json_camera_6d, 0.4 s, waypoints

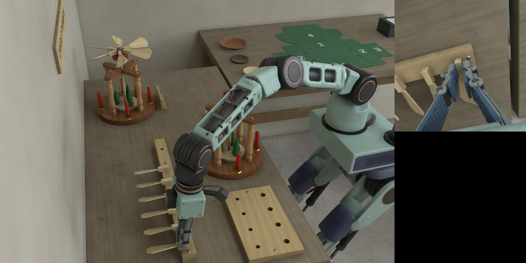R -37 277 1075, -10 83 55, 22 56 -80, 11. Base. Camera 900, -1 -82 -58
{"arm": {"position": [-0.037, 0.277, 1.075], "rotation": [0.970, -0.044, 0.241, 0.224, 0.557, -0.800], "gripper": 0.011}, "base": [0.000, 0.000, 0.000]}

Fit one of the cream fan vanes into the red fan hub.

{"arm": {"position": [-0.034, 0.241, 1.061], "rotation": [0.952, -0.083, 0.296, 0.291, 0.547, -0.785], "gripper": 0.000}, "base": [0.000, 0.000, 0.000]}
